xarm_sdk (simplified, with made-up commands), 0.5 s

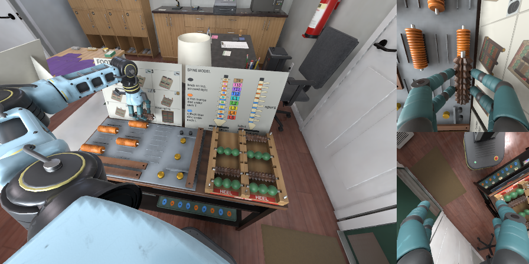R 316 -300 264, 0 0 -100, 16 99 0, 112, tips 19 -66 131, 19 66 131, -19 66 131, -19 -66 131. L 394 538 103, 2 2 -100, 91 41 2, 27, tips 19 21 130, 19 -22 131, -19 -22 131, -19 21 131. Base. Head 33 49. Camera 117 44 549, 55 36 -75, 55 -84 0
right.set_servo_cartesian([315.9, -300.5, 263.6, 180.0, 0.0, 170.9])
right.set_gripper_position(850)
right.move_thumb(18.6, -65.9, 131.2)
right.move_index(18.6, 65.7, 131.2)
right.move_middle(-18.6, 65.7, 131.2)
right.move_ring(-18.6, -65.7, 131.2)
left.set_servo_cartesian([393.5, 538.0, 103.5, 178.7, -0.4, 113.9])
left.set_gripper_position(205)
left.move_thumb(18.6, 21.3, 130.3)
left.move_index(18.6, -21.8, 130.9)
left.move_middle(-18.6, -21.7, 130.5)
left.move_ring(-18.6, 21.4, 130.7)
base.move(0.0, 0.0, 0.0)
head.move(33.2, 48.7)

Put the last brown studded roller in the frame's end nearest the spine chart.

right.set_servo_cartesian([316.2, -300.7, 263.4, 179.9, 0.0, 170.9])
left.set_servo_cartesian([448.1, 409.9, 103.8, 180.0, -0.2, 113.9])
left.set_gripper_position(92)
left.move_thumb(18.6, 11.6, 127.2)
left.move_index(18.6, -5.4, 125.2)
left.move_middle(-18.6, -6.1, 125.1)
left.move_ring(-18.6, 5.8, 125.3)
